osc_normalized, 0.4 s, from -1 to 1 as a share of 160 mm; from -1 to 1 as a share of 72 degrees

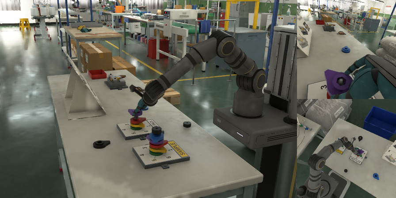R 539 -137 95, 43 -40 -81, -68 -73 0, 32, tips 14 7 104, 13 68 105, 5 37 53. Base. Camera 942 1053 585, -34 -88 -32, -93 36 0

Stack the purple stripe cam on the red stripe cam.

[0.002, -0.002, -0.088, 0.000, 0.000, 0.000, 0.56, 0.000, 0.000, 0.000, 0.000, 0.000, 0.000, 0.000, 0.000, 0.000, 0.000, 0.000, 0.000]
